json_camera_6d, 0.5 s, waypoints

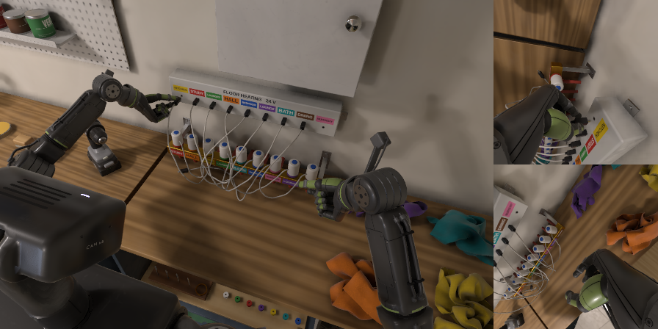R 139 54 737, -74 -9 67, 59 41 70, 16, tips 15 25 124, 15 69 125, 6 43 74, -10 40 66, -22 39 59. L -242 -205 1070, 84 -30 45, 11 -71 -69, 2, tips 12 -33 125, 16 -55 127, 6 -45 63, -10 -44 56, -22 -42 51. Base. Camera 875, 1 -70 -72
{"right": {"position": [0.139, 0.054, 0.737], "rotation": [0.337, -0.908, 0.250, 0.588, 0.410, 0.697], "gripper": 0.016, "thumb": [0.015, 0.025, 0.124], "index": [0.015, 0.069, 0.125], "middle": [0.006, 0.043, 0.074], "ring": [-0.010, 0.040, 0.066], "little": [-0.022, 0.039, 0.059]}, "left": {"position": [-0.242, -0.205, 1.070], "rotation": [-0.525, -0.635, 0.566, 0.115, -0.712, -0.693], "gripper": 0.002, "thumb": [0.012, -0.033, 0.125], "index": [0.016, -0.055, 0.127], "middle": [0.006, -0.045, 0.063], "ring": [-0.010, -0.044, 0.056], "little": [-0.022, -0.042, 0.051]}, "base": [0.000, 0.000, 0.000]}

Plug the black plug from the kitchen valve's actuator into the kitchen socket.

{"right": {"position": [0.139, 0.054, 0.737], "rotation": [0.337, -0.907, 0.251, 0.587, 0.411, 0.698], "gripper": 0.016, "thumb": [0.014, 0.025, 0.124], "index": [0.015, 0.069, 0.125], "middle": [0.006, 0.043, 0.074], "ring": [-0.010, 0.040, 0.066], "little": [-0.021, 0.039, 0.059]}, "left": {"position": [-0.242, -0.205, 1.070], "rotation": [-0.524, -0.635, 0.567, 0.115, -0.713, -0.692], "gripper": 0.000, "thumb": [0.017, -0.047, 0.122], "index": [0.018, -0.043, 0.123], "middle": [0.006, -0.045, 0.064], "ring": [-0.010, -0.044, 0.056], "little": [-0.022, -0.042, 0.051]}, "base": [0.000, 0.000, 0.000]}
